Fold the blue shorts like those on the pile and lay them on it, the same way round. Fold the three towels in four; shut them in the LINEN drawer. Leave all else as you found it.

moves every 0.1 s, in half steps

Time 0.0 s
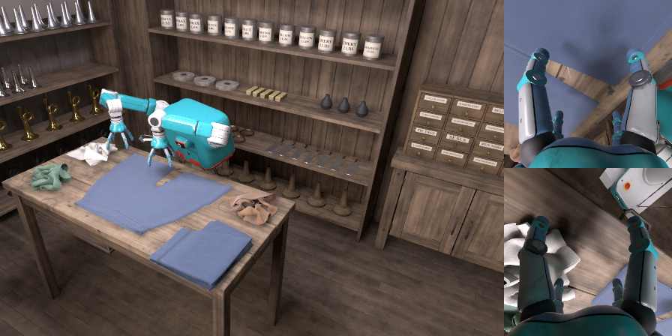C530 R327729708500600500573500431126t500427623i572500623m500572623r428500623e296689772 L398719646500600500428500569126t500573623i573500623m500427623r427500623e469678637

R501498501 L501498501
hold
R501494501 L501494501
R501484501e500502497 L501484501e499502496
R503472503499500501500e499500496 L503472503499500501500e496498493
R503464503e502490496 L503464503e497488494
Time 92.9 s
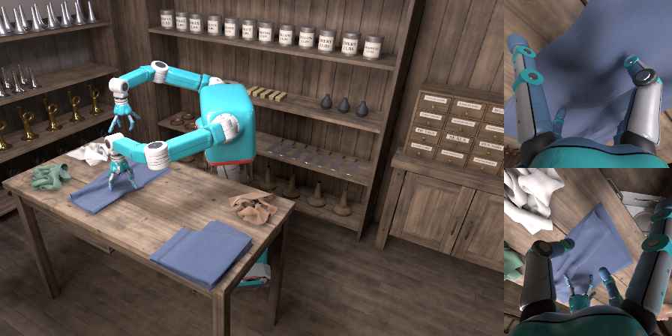C530 R347692680500600501587500451055t500466623i596500608m500534623r404500608e380640744 L357735616500600500451500413115t500564623i592500612m500436623r409500613e414674572

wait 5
L500496500
hold
hold
hold
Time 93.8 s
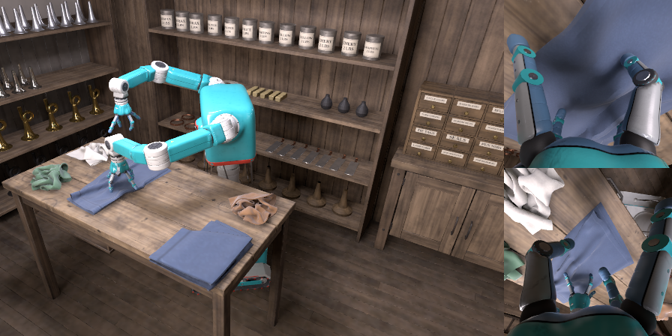C530 R347692680500600501587500451055t500466623i596500608m500534623r404500608e380640744 L356736616500600500451500413115t500564623i592500612m500436623r409500613e414674572

L499496501
L496496504
L491496508
L487498509
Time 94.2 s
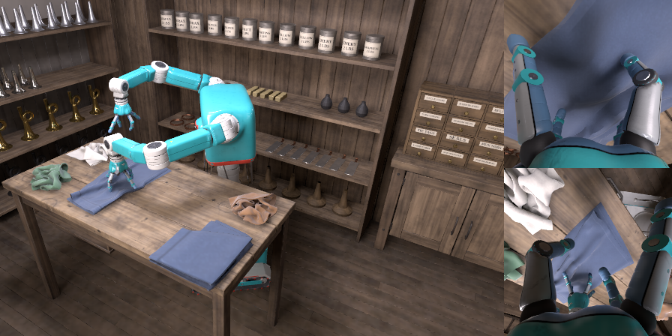C530 R347692680500600501587500451055t500466623i596500608m500534623r404500608e380640744 L355736617500600500451500413115t500564623i592500612m500436623r409500613e413674573

L483498511
L480498514
L478496512
L480496514
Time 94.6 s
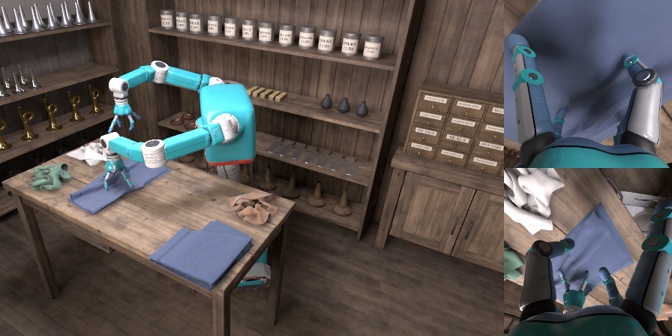C530 R347692680500600501587500451055t500466623i596500608m500534623r404500608e380640744 L350736620500600500451500413115t500564623i592500612m500436623r409500613e410674577

L480496514
L480498514
L478496512
L480496514
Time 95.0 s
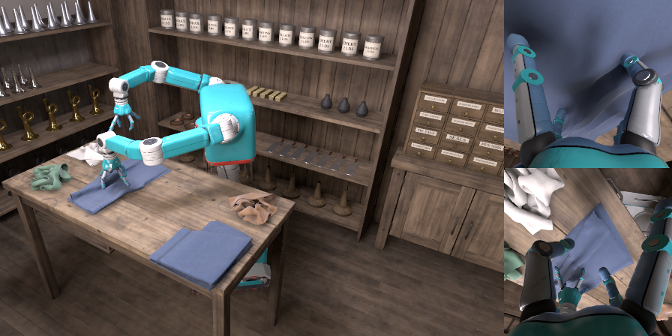C530 R347692680500600501587500451055t500466623i596500608m500534623r404500608e380640744 L345736622500600500451500413115t500564623i592500612m500436623r409500613e407675583

L480496514
L480496514
L480498514
L480498514
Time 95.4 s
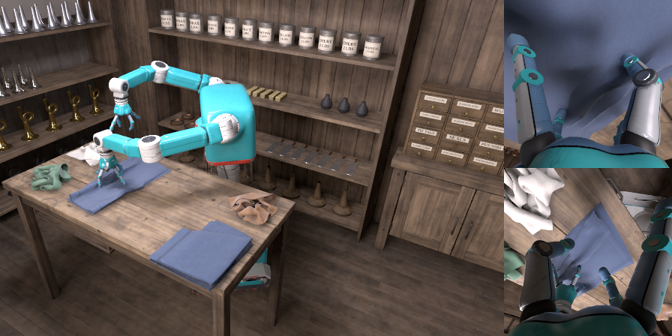C530 R347692680500600501587500451055t500466623i596500608m500534623r404500608e380640744 L340736625500600500451500413115t500564623i592500612m500436623r409500613e404675588

L478496512
L480496514
L480496514501500501500
L480498514503500503500
